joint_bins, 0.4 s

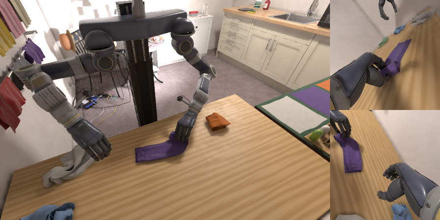R joints 89 86 -84 107 100 -62 -20, 428 -323 958, 0 0 -100, 81 58 0, 50, tips 15 14 124, 21 79 125, 4 80 125, -13 80 122, -28 82 109. L joints 80 40 -115 110 65 -30 -32, 408 30 810, 25 -38 -89, -48 75 -46, 11, tips 16 -37 123, 21 -63 125, 4 -63 125, -13 -59 122, -28 -60 109. Torso joints 529. Base. Camera 840 -225 1449, -68 29 -67, 41 91 -3

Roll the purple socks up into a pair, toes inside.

128 128 128 128 128 128 128 134 128 128 128 128 128 128 128 128 128 128 128 128 128 128 128 112 133 150 135 112 97 154 0 128 128 128 128 128 128 128 128 128 128 128 128 128 128 128 128 128 128 128
